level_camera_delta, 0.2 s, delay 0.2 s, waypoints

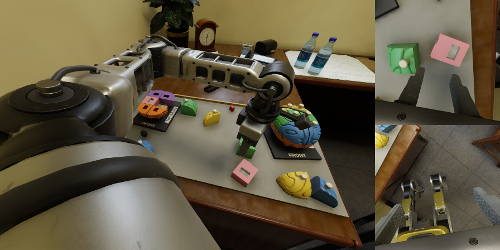R 307 129 -64, 0 100 0, 58 0 -81, 110. L 169 367 279, 0 100 0, -61 0 -79, 41. Base. Head 54 45. Camera 1231, 0 71 71, 100 0 0

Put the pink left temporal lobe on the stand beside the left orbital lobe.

R499500501 L522524482499512500500 B499500500
